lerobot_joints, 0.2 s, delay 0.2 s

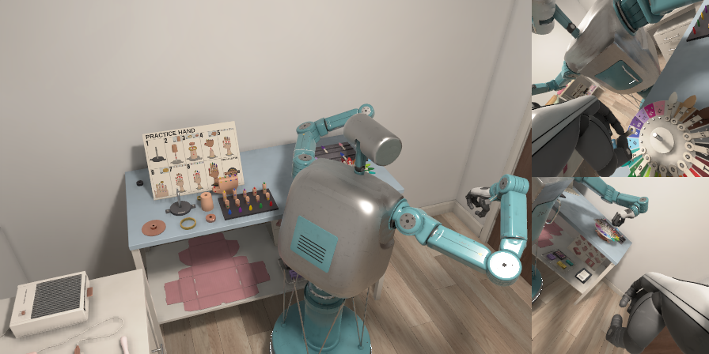R joints -16 83 68 121 119 -87 -24, 398 -357 165, 0 0 -100, 55 84 0, 8, tips 18 31 106, 18 64 108, 7 43 74. L joints 102 41 -64 95 126 -106 -75, 468 175 123, 1 -1 -100, 76 65 0, 0, tips 17 -35 107, 19 -54 108, 6 -44 69. Torso joints 130. Base. Camera -1009 -673 1221, 58 57 -58, 69 -72 -2
{"right_j1.pos": -16.5, "right_j2.pos": 83.4, "right_j3.pos": 67.6, "right_j4.pos": 120.9, "right_j5.pos": 119.4, "right_j6.pos": -87.2, "right_j7.pos": -23.6, "right_grip.pos": 8, "right_thumb_x.pos": 17.6, "right_thumb_y.pos": 30.8, "right_thumb_z.pos": 106.5, "right_index_x.pos": 17.9, "right_index_y.pos": 63.6, "right_index_z.pos": 107.6, "right_middle_x.pos": 6.6, "right_middle_y.pos": 43.3, "right_middle_z.pos": 73.8, "left_j1.pos": 102.0, "left_j2.pos": 41.0, "left_j3.pos": -63.7, "left_j4.pos": 94.7, "left_j5.pos": 125.7, "left_j6.pos": -105.7, "left_j7.pos": -74.6, "left_grip.pos": 0, "left_thumb_x.pos": 17.1, "left_thumb_y.pos": -35.0, "left_thumb_z.pos": 106.7, "left_index_x.pos": 18.8, "left_index_y.pos": -53.6, "left_index_z.pos": 108.4, "left_middle_x.pos": 6.3, "left_middle_y.pos": -44.0, "left_middle_z.pos": 68.5, "t1.pos": 129.7, "forward.pos": 0.0, "left.pos": 0.0, "turn_left.pos": 0.0}

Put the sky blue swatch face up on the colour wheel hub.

{"right_j1.pos": -16.5, "right_j2.pos": 83.5, "right_j3.pos": 67.6, "right_j4.pos": 120.9, "right_j5.pos": 119.4, "right_j6.pos": -87.2, "right_j7.pos": -23.5, "right_grip.pos": 8, "right_thumb_x.pos": 17.7, "right_thumb_y.pos": 31.0, "right_thumb_z.pos": 106.5, "right_index_x.pos": 17.9, "right_index_y.pos": 63.5, "right_index_z.pos": 107.6, "right_middle_x.pos": 6.6, "right_middle_y.pos": 43.4, "right_middle_z.pos": 74.0, "left_j1.pos": 106.6, "left_j2.pos": 34.4, "left_j3.pos": -77.8, "left_j4.pos": 93.5, "left_j5.pos": 127.4, "left_j6.pos": -107.3, "left_j7.pos": -96.1, "left_grip.pos": 0, "left_thumb_x.pos": 17.3, "left_thumb_y.pos": -38.0, "left_thumb_z.pos": 105.5, "left_index_x.pos": 19.0, "left_index_y.pos": -50.9, "left_index_z.pos": 107.0, "left_middle_x.pos": 6.2, "left_middle_y.pos": -43.9, "left_middle_z.pos": 68.4, "t1.pos": 129.7, "forward.pos": 0.0, "left.pos": 0.0, "turn_left.pos": 0.0}
